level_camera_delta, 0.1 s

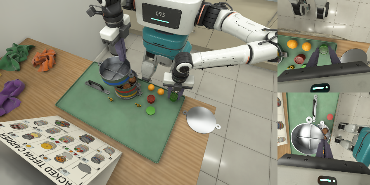R -106 444 457, -1 100 -1, 47 1 88, 3. L 140 650 360, 1 100 0, 98 -1 -20, 40. Base. Camera 679, -6 85 52, 100 7 0

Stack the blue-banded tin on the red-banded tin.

R516513530501500499497 L500500500500500500496 B500500500
